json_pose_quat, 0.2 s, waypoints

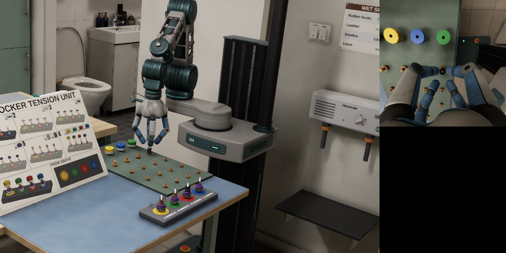R 321 -99 67, 0 0 -100, -70 72 0, 29, tips 0 -24 157, 24 0 158, 0 24 157, -24 0 158. Base. Camera 1753 1059 722, -78 -54 -31, -59 80 9
{"arm": {"position": [0.321, -0.099, 0.067], "rotation": [0.001, 0.376, -0.927, 0.001], "gripper": 0.029, "thumb": [0.000, -0.024, 0.157], "index": [0.024, 0.000, 0.158], "middle": [0.000, 0.024, 0.157], "ring": [-0.024, 0.000, 0.158]}, "base": [0.000, 0.000, 0.000]}

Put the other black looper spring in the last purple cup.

{"arm": {"position": [0.321, -0.098, 0.065], "rotation": [0.001, 0.376, -0.927, 0.002], "ring": [-0.025, 0.000, 0.158]}}
